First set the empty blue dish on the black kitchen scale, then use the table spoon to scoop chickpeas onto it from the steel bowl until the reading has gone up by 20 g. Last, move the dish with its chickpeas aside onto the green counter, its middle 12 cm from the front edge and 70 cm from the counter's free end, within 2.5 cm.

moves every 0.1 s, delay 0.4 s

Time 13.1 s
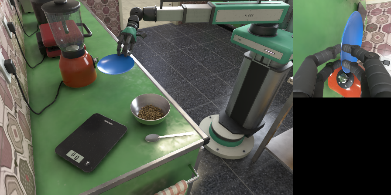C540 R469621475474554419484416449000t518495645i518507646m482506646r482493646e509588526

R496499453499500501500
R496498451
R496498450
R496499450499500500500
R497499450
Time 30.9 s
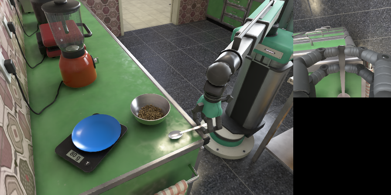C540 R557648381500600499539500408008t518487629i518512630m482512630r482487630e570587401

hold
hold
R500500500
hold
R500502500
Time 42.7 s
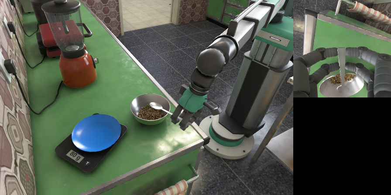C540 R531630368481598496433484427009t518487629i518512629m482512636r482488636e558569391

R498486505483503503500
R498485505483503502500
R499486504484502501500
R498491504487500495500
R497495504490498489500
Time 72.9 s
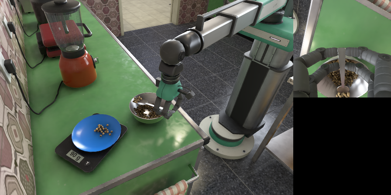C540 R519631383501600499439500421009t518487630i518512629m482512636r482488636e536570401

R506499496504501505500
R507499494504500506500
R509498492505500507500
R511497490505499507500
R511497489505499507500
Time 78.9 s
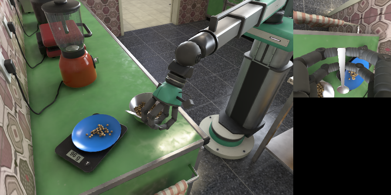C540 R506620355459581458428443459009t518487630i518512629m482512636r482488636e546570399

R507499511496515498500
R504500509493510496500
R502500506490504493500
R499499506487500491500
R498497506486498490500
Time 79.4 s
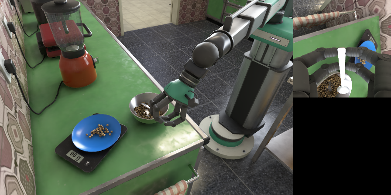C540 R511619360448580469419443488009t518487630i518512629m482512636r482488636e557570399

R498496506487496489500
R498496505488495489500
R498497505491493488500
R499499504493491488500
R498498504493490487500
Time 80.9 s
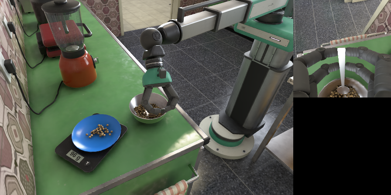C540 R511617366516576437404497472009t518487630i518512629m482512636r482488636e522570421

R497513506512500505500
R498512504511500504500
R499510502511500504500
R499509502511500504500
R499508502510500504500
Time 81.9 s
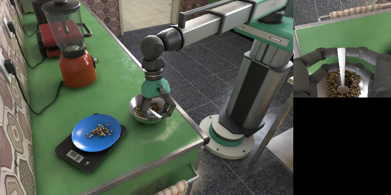C540 R509629373510596472405500468009t518487630i518512629m482512636r482488636e522570407

R499503503508500503500
R500503501509500503500
R500501500509500503500
R500500500507500502500
R500500501504500501500
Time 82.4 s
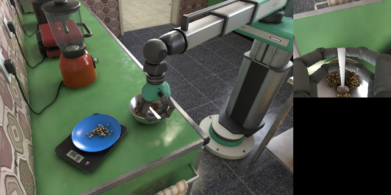C540 R508631375504599487405500468009t518487630i518512629m482512636r482488636e524570401

R500501500502500501500
hold
R500500500
hold
hold
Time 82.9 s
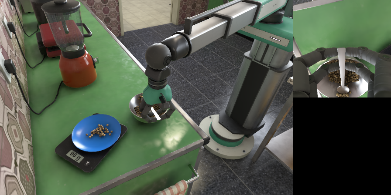C540 R508631376501600499405501468009t518487630i518512629m482512636r482488636e525570394

hold
hold
hold
hold
R501500500501500500500
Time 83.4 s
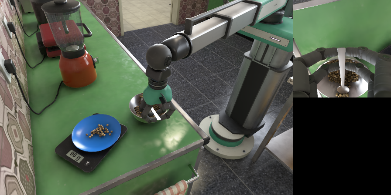C540 R508631376500600499405500468009t518487630i518512629m482512636r482488636e526570394

R501500499
R501500498502500501500
R501500497504501502500
R502499495505501502500
R502499493506500502500
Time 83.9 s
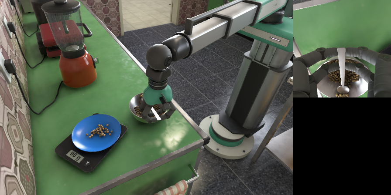C540 R508631376500600500405500468009t518487630i518512629m482512636r482488636e526570394

R503499491507499502500
R505499487508499503500
R505498485508499503500
R505497484508498503500
R504496484507497503500
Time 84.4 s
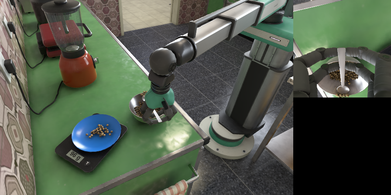C540 R509631373497600509405500469009t518487630i518512629m482512636r482488636e528570388

R503496483506496503500
R501497484505494502500
R498498485504493501500
R494498487503492501500
R492499487502491501500
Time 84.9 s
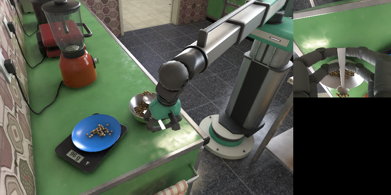C540 R511629365491597522406500465009t518487630i518512629m482512636r482488636e532570372

R490499489501490501500
R488500490500490500500
R487500491500490500500
R487500492500489500500
R486500492500489500500
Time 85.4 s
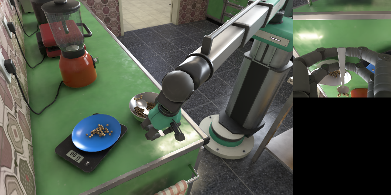C540 R508628358485595527413500451009t518487630i518512629m482512636r482488636e533570362

R486500492500489500500
R485500493500489501500
R485500494500489501500
R485500494499490500500
R485501493499490499500
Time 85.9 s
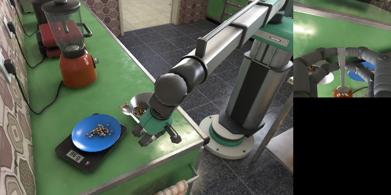C540 R501628353480595523425501434009t518487630i518512629m482512636r482488636e529570358

R485501494499491499500
R485502494497492498500
R486503494495494497500
R488503493494496496500
R490504494492498494500
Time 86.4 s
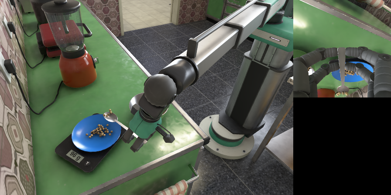C540 R492629349477596518440500420009t518487630i518512629m482512636r482488636e523570358

R490503495490499494500
R492502496488501495500
R495500496487502495500
R495499499487502495500
R496497500486502496500
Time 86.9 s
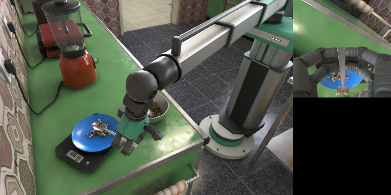C540 R485630345483599504447494416009t518487630i518512629m482512636r482488636e513570361

R497495501485503497500
R497493502486504498500
R497492502486503498500
R496490503485503498500
R496489504486503497500
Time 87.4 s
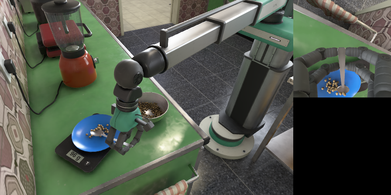C540 R483630343491597479443478421009t518487630i518512629m482512636r482488636e506570372

R498490504488502498500
R498491503491502499500
R498492503492502499500
R499494502494501499500
R499496501497501499500
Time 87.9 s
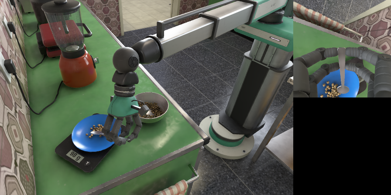C540 R481624344493589455437461433009t518487630i518512629m482512636r482488636e504570388

hold
R500500500500500500500
hold
R500500501
hold
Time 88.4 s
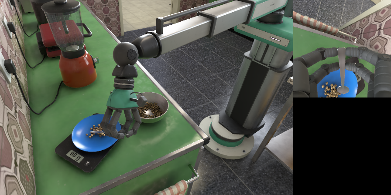C540 R480621345493583445434455440009t518487630i518512629m482512636r482488636e503570395

hold
R509501503501500504500
R519501507502500508500
R529500512504501512500
R535500516505502514500
R537499518503504511500
R536497519501505506500
R533497520499507502500
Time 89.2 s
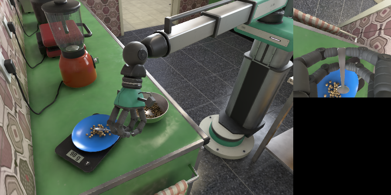C540 R485621347486584447438451439009t518487630i518512629m482512636r482488636e510570396

R533497520497508500500
R533498521496508499500
R532498521496508499500
R533497521496509498500
R531497520496508498500
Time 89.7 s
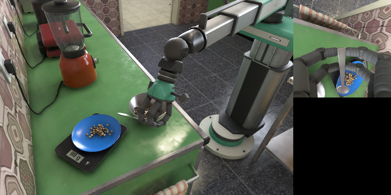C540 R505620358470582452439444443009t518487630i518512629m482512636r482488636e539569404

R522498517496505494500
R513499511494502491500
R504499507492500488500
R499499505492498485500
R495497504492497484500
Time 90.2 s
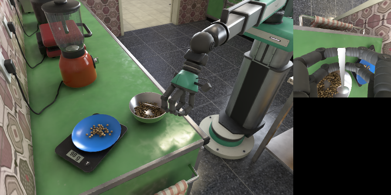C540 R523619369465579450430443458009t518487630i518512629m482512636r482488636e560570417

R495496504493496484500
R496497504496493485500
R496498503498491486500
R496498503499490485500
R497497503500489485500
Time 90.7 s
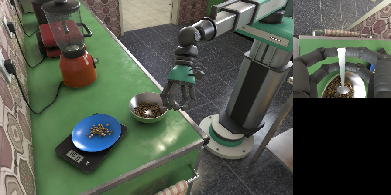C540 R524617372487577438417457464009t518487630i518512629m482512636r482488636e552570426

R497497502502489487500
R497499501504488488500
R498501500506487490500
R498502500507487492500
R498504502508489496500
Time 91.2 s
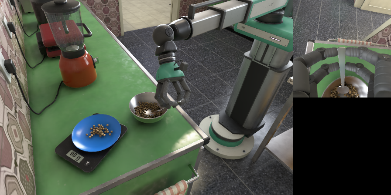C540 R523616374520575436416480450009t518487630i518512629m482512636r482488636e533570429

R497507503508493499500
R496510504508496503500
R495513505508499507500
R495514505508500509500
R495513505509500509500
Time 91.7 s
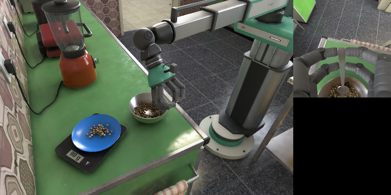C540 R523617375543577453427498431009t518487630i518512629m482512636r482488636e517570420

R495512504508500508500
R497510503507500508500
R499509502508500508500
R499509501508500509500
R497508501507500508500
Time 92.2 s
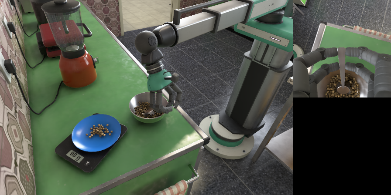C540 R520624378533588467429500430009t518487630i518512629m482512636r482488636e518570415

R497506503507500507500
R497504503506500506500
R497503503506500506500
R497503503506500506500
R498503502506500506500
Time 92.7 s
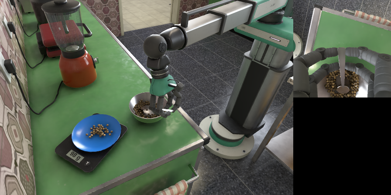C540 R518629380519596480429500430009t518487630i518512629m482512636r482488636e524570409

R499503501506500506500
R499502500506500506500
R499501500505500506500
R500500501504500504500
hold
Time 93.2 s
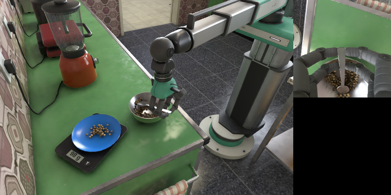C540 R516631381508599492429500430009t518487630i518512629m482512636r482488636e529570404

hold
hold
hold
hold
hold
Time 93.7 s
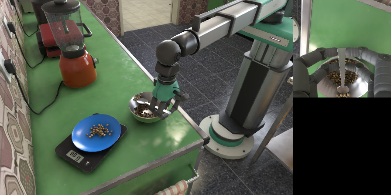C540 R516631382502600499429500430009t518487630i518512629m482512636r482488636e533570400

hold
hold
R500500499500500501500
R501500499501500502500
R501500499502500502500
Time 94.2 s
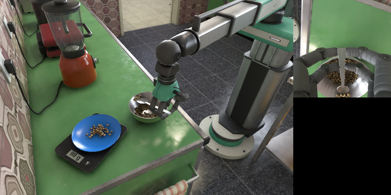C540 R516631382502600499429500430009t518487630i518512629m482512636r482488636e533570400

R502499498503501503500
R503499497504501504500
R505499496504500504500
R506500493505500505500
R508499491506500506500
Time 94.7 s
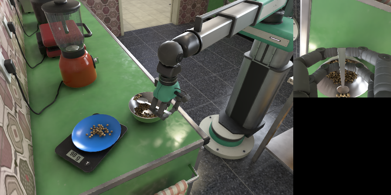C540 R516631381499600501429500430009t518487630i518512629m482512636r482488636e534570399

R510498489506499506500
R510496488506499506500
R508496487505499506500
R507497485505498505500
R503497485504497505500
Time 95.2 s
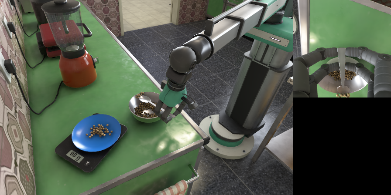C540 R519631378490599510429500430009t518487630i518512629m482512636r482488636e541570392

R498498485503496504500
R493498487503496503500
R489499487502496502500
R485500486501495501500
R482500486500495500500
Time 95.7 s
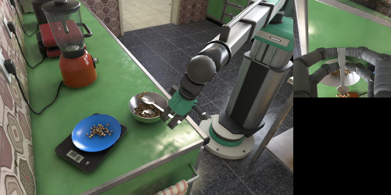C540 R522629370479596518432499427009t518487630i518512629m482512636r482488636e550570380

R481500487500495500500
R480500487500494500500
R480500487500494500500
R480500488500495500500
R480499488500495501500
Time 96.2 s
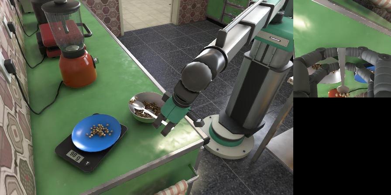C540 R514628363476595519438500421009t518487630i518512629m482512636r482488636e545570372

R480500487500494501500
R480500487499494500500
R480500488499495499500
R482501489499496499500
R483502489498496498500
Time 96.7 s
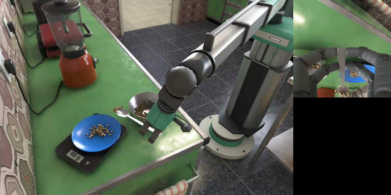C540 R503628356473595516447500415009t518487630i518512629m482512636r482488636e535570366

R484503489496497496500
R486503490494498494500
R489503492492499494500
R491503493491500493500
R493502495489501493500
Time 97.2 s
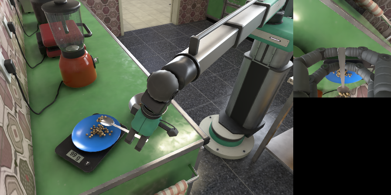C540 R492629349475596511455499411009t518487630i518512629m482512636r482488636e525570362

R494501496488501494500
R495498498487502495500
R496497500486503495500
R497495501486503495500
R496493501486503496500
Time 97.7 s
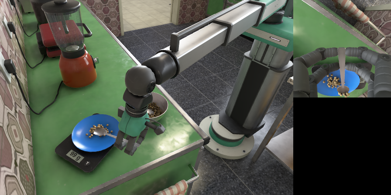C540 R487631345487599494455489412009t518487630i518512629m482512636r482488636e513570366

R496492502486503496500
R497490503486503496500
R497489504487503496500
R497489503488503497500
R497491503490502497500
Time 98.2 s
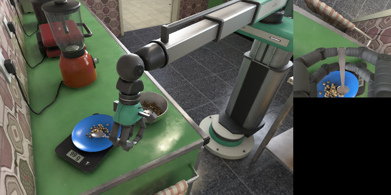C540 R485628344495595468448470420009t518487630i518512629m482512636r482488636e507570380

R498492503492501498500
R498494501495501499500
R499496501497501499500
hold
hold
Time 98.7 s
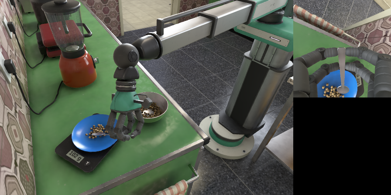C540 R483622345498585448442457431009t518487630i518512629m482512636r482488636e504570393

R500500500500500500500
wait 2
R501502500502500501500
R503505499504499502500
R506508497507498503500
R509510497510498504500
